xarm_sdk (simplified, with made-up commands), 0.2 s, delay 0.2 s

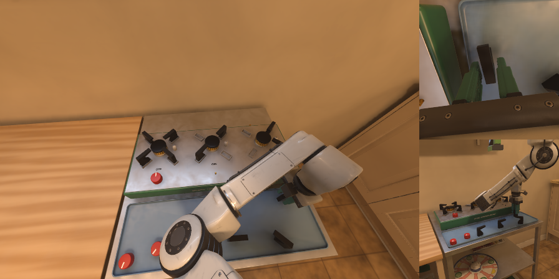R 683 -27 824, 0 0 -100, -92 -40 0, 27. Base. Head 10 54. Camera 514 208 1328, 58 10 -81, 17 -98 0
arm.set_servo_cartesian([683.3, -27.0, 824.1, 179.8, 0.0, -66.4])
arm.set_gripper_position(241)
base.move(0.0, 0.0, 0.0)
head.move(10.0, 53.9)

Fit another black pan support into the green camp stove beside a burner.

arm.set_servo_cartesian([683.2, -27.0, 823.9, 179.9, 0.0, -66.4])
arm.set_gripper_position(0)
